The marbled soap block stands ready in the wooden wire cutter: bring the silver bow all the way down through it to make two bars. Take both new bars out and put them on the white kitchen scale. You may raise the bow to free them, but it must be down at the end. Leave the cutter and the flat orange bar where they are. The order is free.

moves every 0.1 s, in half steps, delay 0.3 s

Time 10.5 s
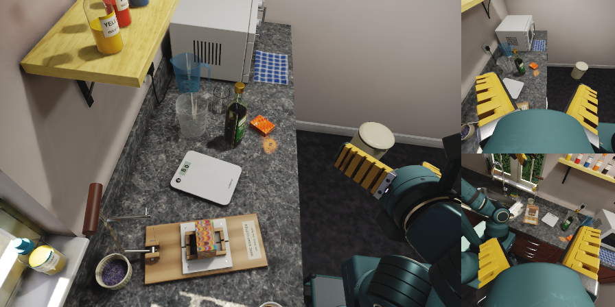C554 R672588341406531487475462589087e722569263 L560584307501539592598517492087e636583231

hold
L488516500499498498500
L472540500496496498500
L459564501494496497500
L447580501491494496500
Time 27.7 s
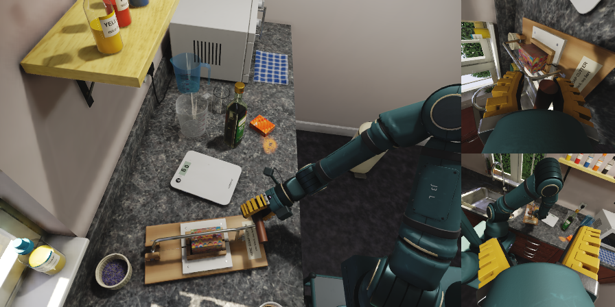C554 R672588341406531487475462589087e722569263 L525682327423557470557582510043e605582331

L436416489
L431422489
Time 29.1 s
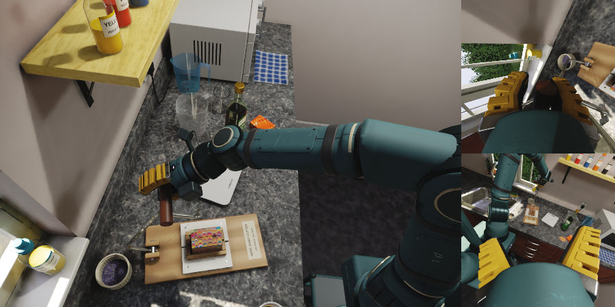C554 R672588341406531487475462589087e722569263 L466635317420558482557582510032e573568292

L481498499501502502500
L497498502
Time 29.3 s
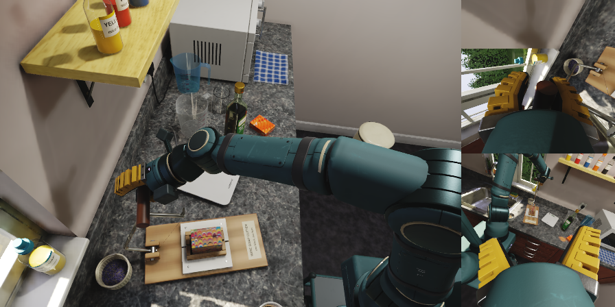C554 R672588341406531487475462589087e722569263 L454634315420558485557582510032e560572281

hold
hold
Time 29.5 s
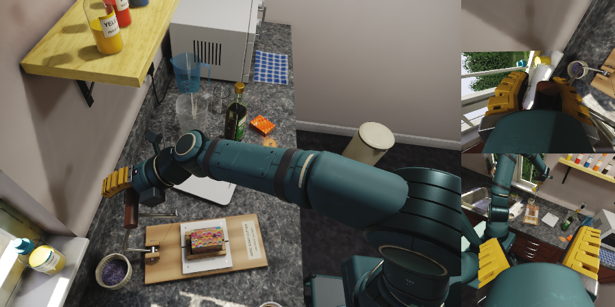C554 R672588341406531487475462589087e722569263 L452634314419557486557582509045e557574279

hold
L500500500
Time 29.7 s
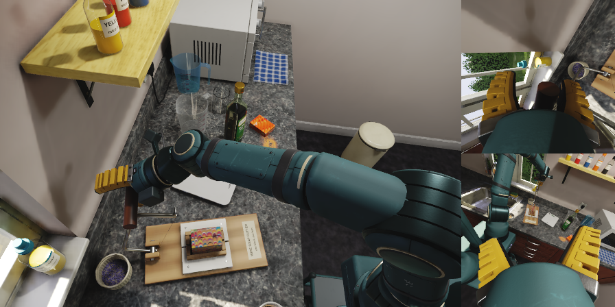C554 R672588341406531487475462589087e722569263 L452634315419557486557582509062e557574279

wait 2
L525482507504498502500
L552466509506496506500e585468566
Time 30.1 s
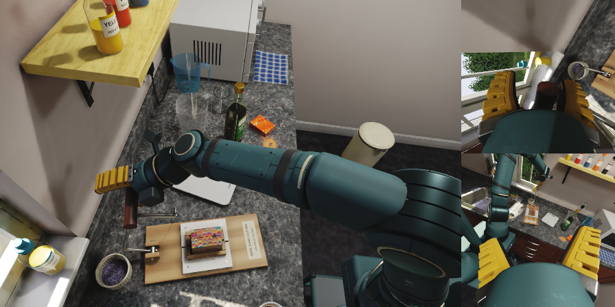C554 R672588341406531487475462589087e722569263 L452634314419557486557582509063e557574279

L570462513510490513500e602470577
L572468512517484518500e601480575
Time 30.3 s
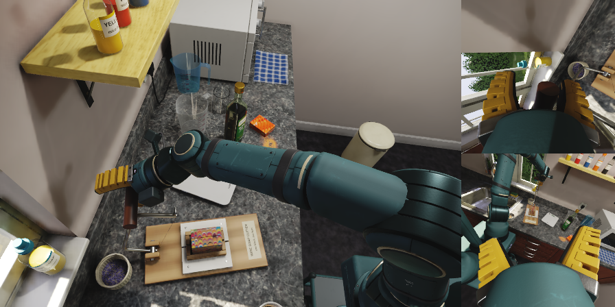C554 R671588341406531487475462589087e722569263 L453633315419557486556582511063e560572282

L563484505518480519500e590492572
L554500506518478519500e574504568
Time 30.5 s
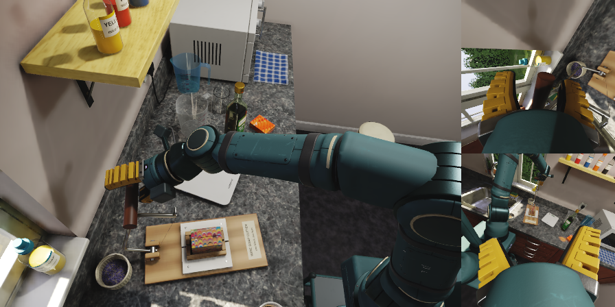C554 R672588341406531487475462589087e722569263 L459629316418555486553584513063e566570286

L544510504520478518500e558514568
L540516505520478518503
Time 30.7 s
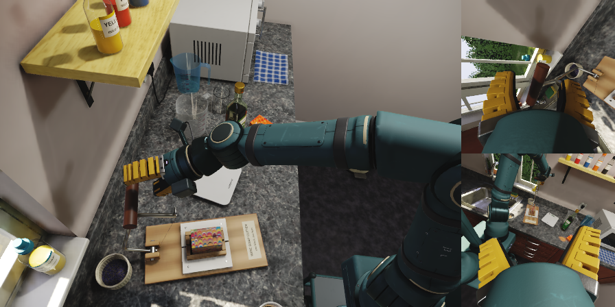C554 R672588341406531487475462589087e722569263 L468626317414548483543586525063e582567299

L540528502525480511500
L544538500530482504506
